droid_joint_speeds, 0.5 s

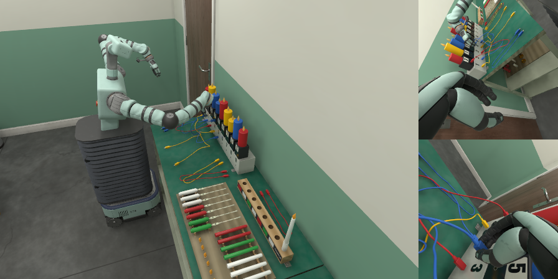R joints 73 56 -49 78 129 -82 -40, 601 -187 134, 18 0 -98, 0 100 0, 8, tips 12 28 104, 19 47 105, 5 49 105. L joints 57 129 -49 130 156 -48 -49, 379 332 237, 18 8 -98, -42 91 0, 21, tips 13 -23 104, 20 -56 106, 5 -57 105. Torso joints 190. Base. Camera 135 -1644 1076, 26 76 -60, 95 -32 0

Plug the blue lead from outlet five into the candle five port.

[-0.04, -0.01, 0.03, 0.05, -0.26, 0.22, -0.01, 1.00, 0.000, 0.010, -0.004, 0.000, -0.005, -0.003, -0.001, -0.006, -0.002, 0.00, 0.00, 0.00, 0.00, 0.00, 0.00, 0.00, 0.73, 0.000, 0.000, 0.000, 0.000, 0.000, 0.000, 0.000, 0.000, 0.000, 0.000, 0.000, 0.000, 0.000]
